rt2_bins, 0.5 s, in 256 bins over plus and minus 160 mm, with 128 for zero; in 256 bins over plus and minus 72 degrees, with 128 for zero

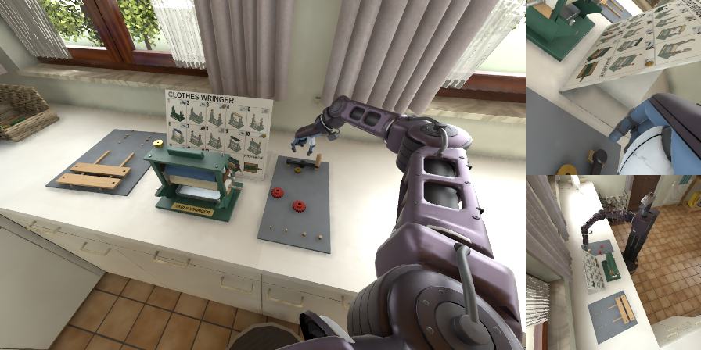R 538 -422 117, 0 0 -100, 77 63 0, 25, tips 12 14 105, 13 66 105, 5 36 62, -9 34 55, -18 33 50. Base. Head -28 46. Camera 122 -41 560, 61 -32 -72, -47 -88 0

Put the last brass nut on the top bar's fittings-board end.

0 128 128 90 128 128 128 176 128 128 128 128 128 128 128 128 128 128 128 128 128 128 128 128 128 128 128 128
